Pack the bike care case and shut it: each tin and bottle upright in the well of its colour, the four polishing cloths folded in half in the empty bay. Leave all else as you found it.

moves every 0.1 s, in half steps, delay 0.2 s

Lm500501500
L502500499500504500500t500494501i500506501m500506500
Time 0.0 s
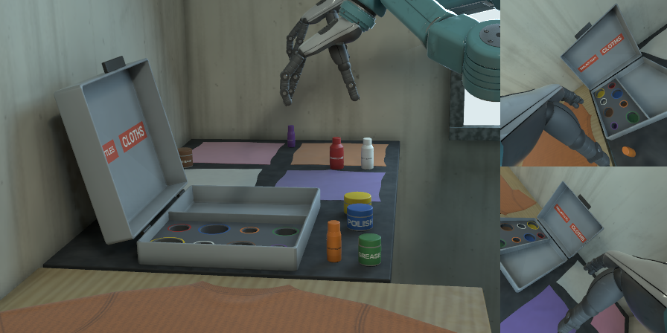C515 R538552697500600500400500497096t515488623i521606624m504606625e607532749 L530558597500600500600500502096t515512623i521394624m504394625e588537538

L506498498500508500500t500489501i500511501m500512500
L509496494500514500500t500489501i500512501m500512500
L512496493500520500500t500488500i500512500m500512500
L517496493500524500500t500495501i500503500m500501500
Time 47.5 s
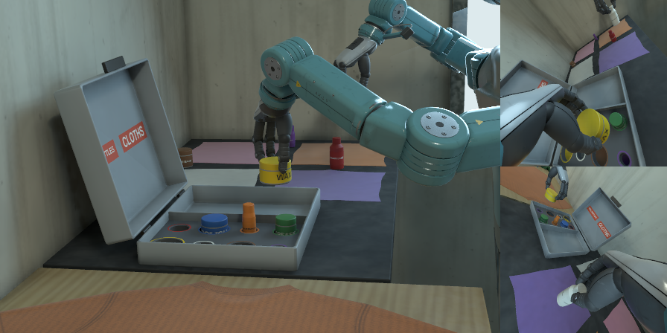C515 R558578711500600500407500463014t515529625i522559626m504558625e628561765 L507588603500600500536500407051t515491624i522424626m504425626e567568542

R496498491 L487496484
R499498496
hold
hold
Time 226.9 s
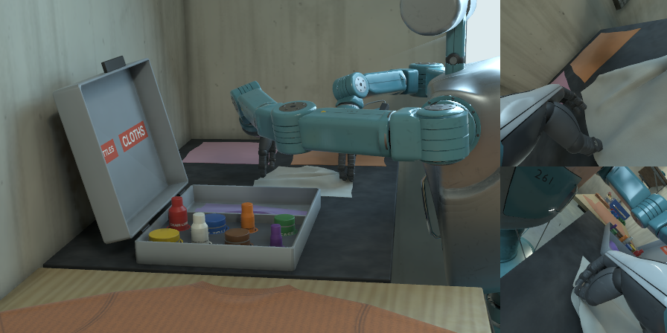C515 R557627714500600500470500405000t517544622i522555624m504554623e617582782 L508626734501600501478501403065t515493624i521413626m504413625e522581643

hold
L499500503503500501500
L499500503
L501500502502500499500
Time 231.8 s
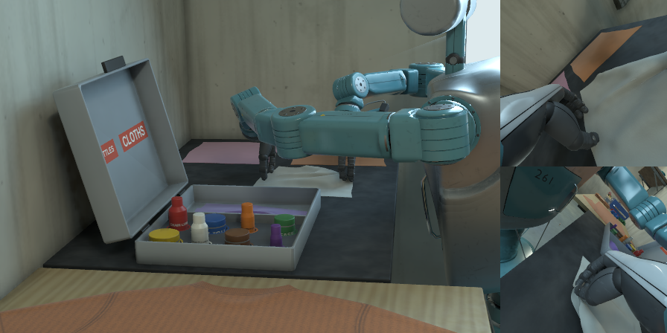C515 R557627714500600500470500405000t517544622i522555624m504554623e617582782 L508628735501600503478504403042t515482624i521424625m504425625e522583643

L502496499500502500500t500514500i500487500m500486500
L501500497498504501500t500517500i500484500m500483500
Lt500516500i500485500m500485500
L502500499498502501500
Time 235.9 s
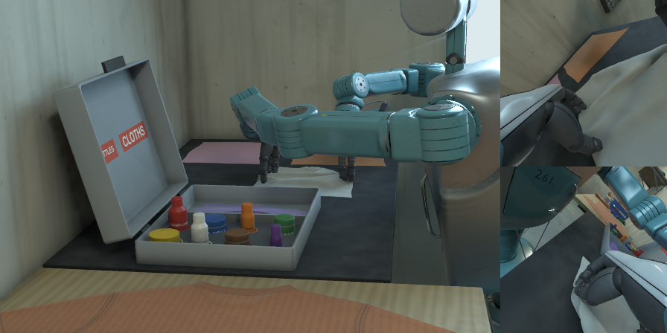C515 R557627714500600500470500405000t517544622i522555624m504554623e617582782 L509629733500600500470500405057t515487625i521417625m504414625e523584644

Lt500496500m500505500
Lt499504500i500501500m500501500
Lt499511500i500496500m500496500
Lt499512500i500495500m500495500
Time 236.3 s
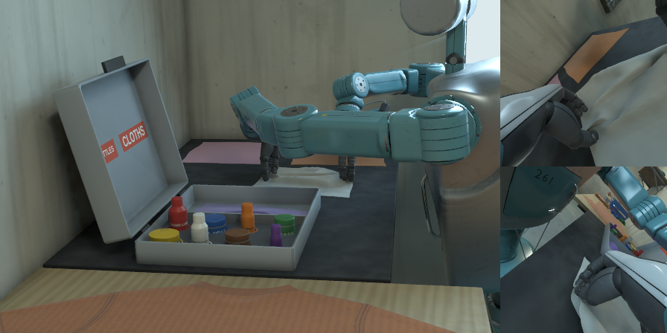C515 R557627714500600500470500405000t517544622i522555624m504554623e617582782 L509629733500600500470500405043t516479624i521421626m504421625e523584644

Li500495500
Li500495500
hold
Li500495500m500498501
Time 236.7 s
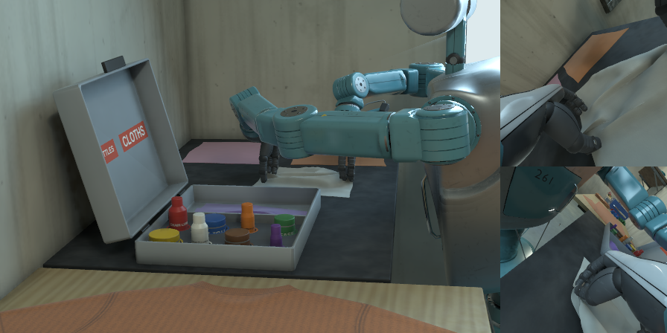C515 R557627714500600500470500405000t517544622i522555624m504554623e617582782 L509630733500600500470500405058t515490624i521418625m504416625e523584644

Li500495500
hold
Li500499500
Li500502500
hold
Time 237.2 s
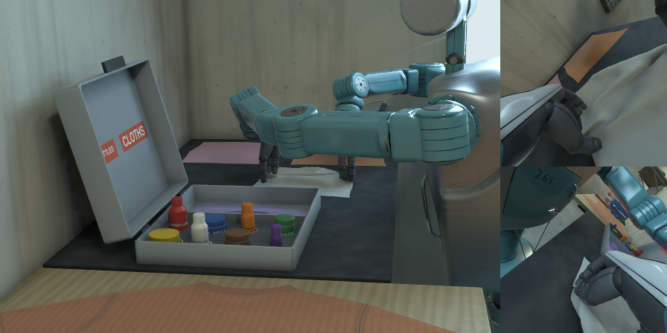C515 R557627714500600500470500405000t517544622i522555624m504554623e617582782 L509629733500600500470500405060t515491624i521414625m504417625e523584644

L500498500i500502500m500497500
L500488500
L501478502m499497500e500478506
L501472502m500501500e500472506
L500478500
L500490500
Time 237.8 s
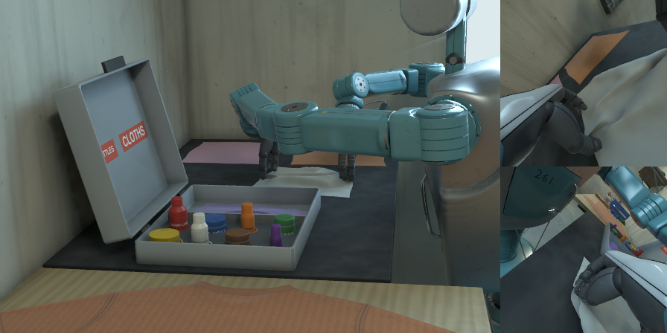C515 R557627714500600500470500405000t517544622i522555624m504554623e617582782 L509626733500600500470500405061t515491624i521415625m504414625e523580644

hold
hold
Lt500494500i500505500m500506500
Li500510500m500510500
Li500505500m500505500
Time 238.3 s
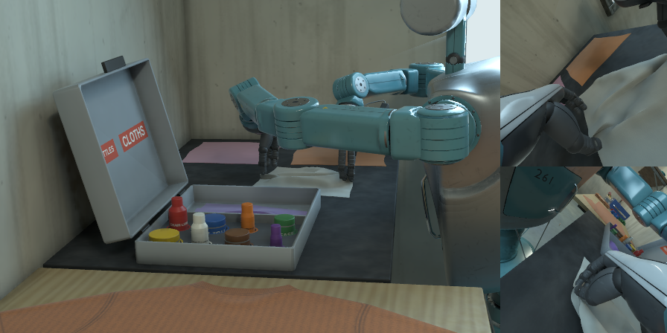C515 R557627714500600500470500405000t517544622i522555624m504554623e617582782 L509624733500600500470500405060t515491624i521415625m504416625e523579644

Lt500496500i500505500m500505500
Lt500496500i500503500
hold
Lt500499500
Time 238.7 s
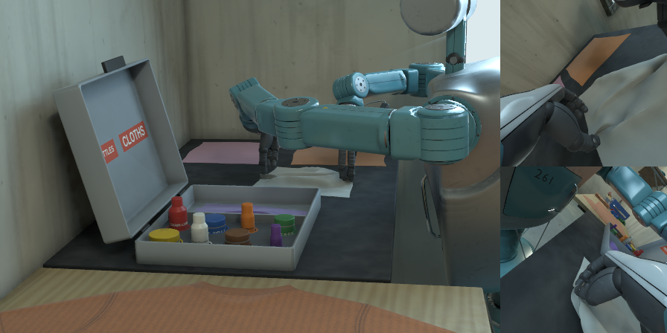C515 R557627714500600500470500405000t517544622i522555624m504554623e617582782 L509624733500600500470500405046t515484624i521423626m504424625e523579644

Lt501494499i500505499m500503499
L499500503t500499500i500501500m500501500
Lt500499500i500499500
Lm500499500
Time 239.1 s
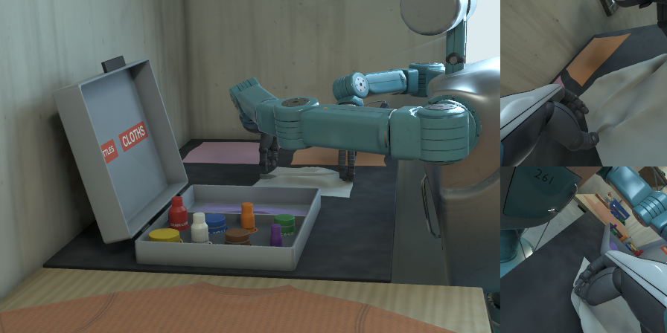C515 R557627714500600500470500405000t517544622i522555624m504554623e617582782 L508624733500600500470500405037t515480624i521428625m504427625e523579645

L499500503i500499500m500499500
hold
hold
L501502502
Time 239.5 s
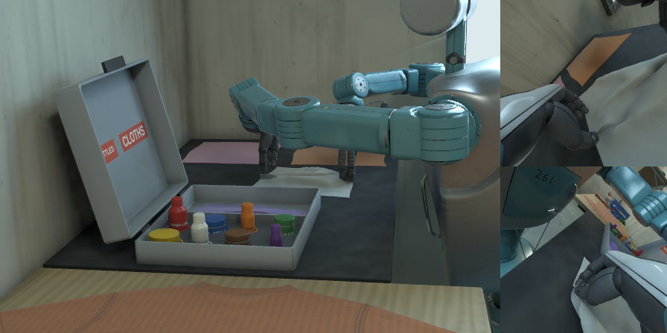C515 R557627714500600500470500405000t517544622i522555624m504554623e617582782 L508624734500600500470500405040t515480624i521426625m504426625e524579645

L501506502
L500510500
L499512498
L500512500
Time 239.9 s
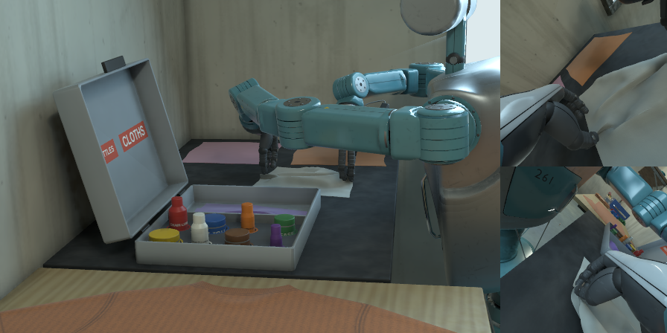C515 R557627714500600500470500405000t517544622i522555624m504554623e617582782 L508625734500600500470500405040t515480624i521426625m504426625e524580646

L500512500
L500510500
L500508500
L500508500
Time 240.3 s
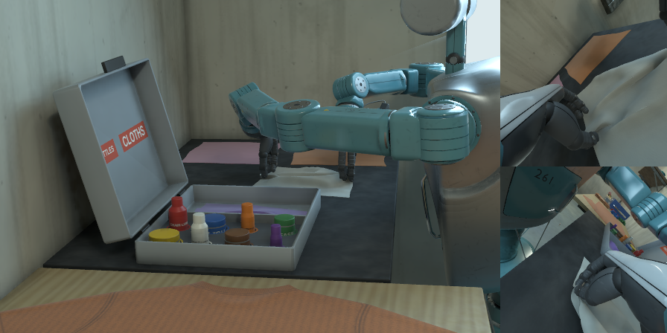C515 R557627714500600500470500405000t517544622i522555624m504554623e617582782 L508628734500600500470500405040t515480624i521426625m504426625e524581645

L500508500
L500506500
L500504500
hold
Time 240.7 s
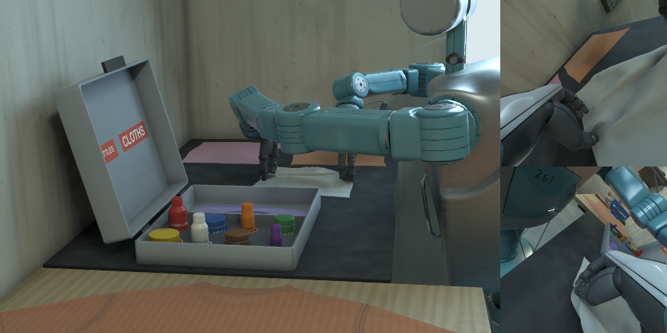C515 R557627714500600500470500405000t517544622i522555624m504554623e617582782 L508629734500600500470500405040t515480624i521426625m504426625e524582645

L500502500
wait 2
Lt500498500i500502500m500501500
Lt501492499i500505499m500503499
Lt501486498i500509499m500505499
Lt501485497i500510498m500505499
Lt501488497i500509498m500505499
Lt500495499i500505499m500504500
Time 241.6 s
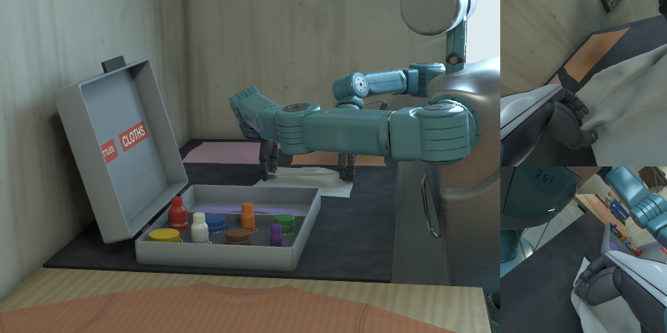C515 R557627714500600500470500405000t517544622i522555624m504554623e617582782 L508630734500600500470500405027t516472623i521431625m504429624e524582646

Lt500498500
Lt499501502i500500501
Lt500499500i500502500m500502500
Lt500500501i500501500
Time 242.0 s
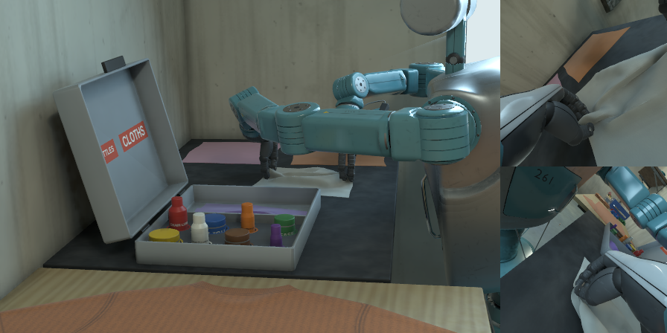C515 R557627714500600500470500405000t517544622i522555624m504554623e617582782 L508630734500600500470500405013t516464622i521438624m504434624e524582646

Lt500498500i500502500m500503500
Lt500500501
Lt500496499i500504500m500503500
Lt500495498i500504499m500503499
Lt500492497i500506498m500504499
Lt500495499i500504499
Lt500496499
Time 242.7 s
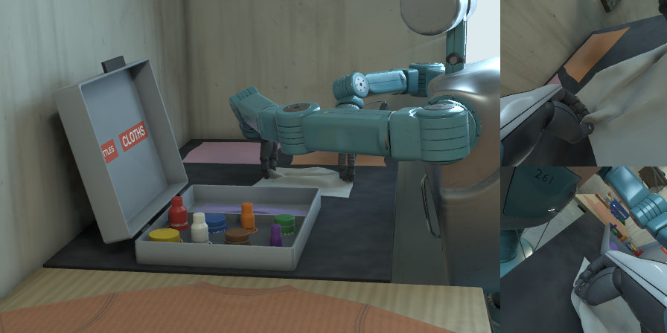C515 R557627714500600500470500405000t517544622i522555624m504554623e617582782 L508630734500600500470500405005t516460621i521442623m504439624e524582646

Lt500496499i499503499m500502500
Lt500495498i499504499m500502500
Lm500502500
Li500505499m500502500
Lt501494499m500502500
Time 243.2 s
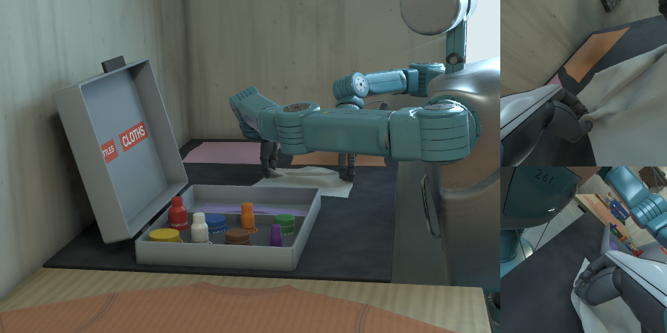C515 R557627714500600500470500405000t517544622i522555624m504554623e617582782 L508630734500600500470500405000t516458621i521444623m504442624e524582646

Lt501494498
Lt501493498i500506498m500502499
Lm500503499
hold
hold
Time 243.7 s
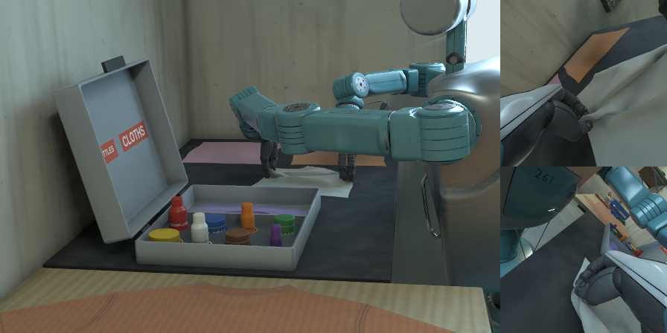C515 R557627714500600500470500405000t517544622i522555624m504554623e617582782 L508630734500600500470500405000t516458622i521444624m504443624e524582646

Lt500493497i499507498
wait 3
L500498500
L500494500
L500488500
L500486500t501492498
